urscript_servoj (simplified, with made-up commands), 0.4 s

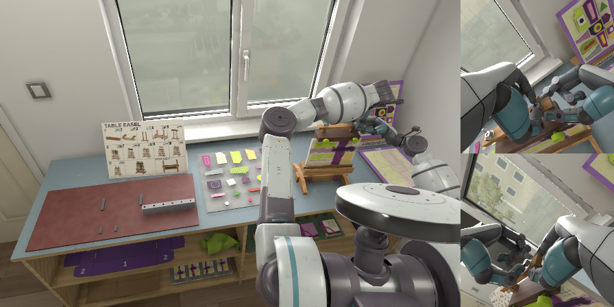R joints 71 47 -21 91 115 -42 35, 845 -244 361, 2 100 -4, 100 -2 3, 9, tips 23 37 152, 24 77 154, 9 56 78. L joints 137 2 -91 72 70 -86 77, 838 -217 377, 0 1 -100, -99 -11 0, 3, tips 24 -42 133, 26 -76 136, 9 -54 93. Torso joints 382. Base. Camera -215 347 1112, 75 0 -67, 2 -100 2
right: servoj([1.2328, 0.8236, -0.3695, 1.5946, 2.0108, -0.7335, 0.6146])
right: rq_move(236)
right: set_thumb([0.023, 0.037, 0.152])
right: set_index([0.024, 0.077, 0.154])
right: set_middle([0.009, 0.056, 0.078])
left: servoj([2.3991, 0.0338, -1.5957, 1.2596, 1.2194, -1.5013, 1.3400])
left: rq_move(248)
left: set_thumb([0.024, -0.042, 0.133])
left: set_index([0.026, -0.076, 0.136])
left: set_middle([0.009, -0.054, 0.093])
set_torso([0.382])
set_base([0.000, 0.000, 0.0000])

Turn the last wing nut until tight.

right: servoj([1.2319, 0.8224, -0.3692, 1.5933, 2.0103, -0.7305, 0.6142])
right: rq_move(255)
right: set_thumb([0.027, 0.069, 0.140])
right: set_index([0.030, 0.046, 0.141])
left: servoj([2.3393, 0.1309, -1.5222, 1.3133, 1.2927, -1.2541, 0.8510])
left: rq_move(254)
left: set_thumb([0.024, -0.042, 0.134])
left: set_index([0.027, -0.070, 0.134])
left: set_middle([0.008, -0.054, 0.093])
set_torso([0.383])
set_base([0.000, 0.000, 0.0001])
